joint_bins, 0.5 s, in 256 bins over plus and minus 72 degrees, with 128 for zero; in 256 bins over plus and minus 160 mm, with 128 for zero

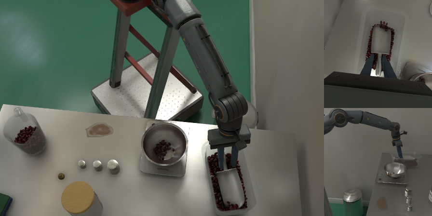R joints -78 59 50 -3 55 19, 230 845 86, 11 26 -96, 86 -50 -4, 32. Torso joints 683. Camera 659 1049 1205, -30 -40 -86, -79 62 -1

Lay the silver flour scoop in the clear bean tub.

128 115 132 128 137 128 63 128
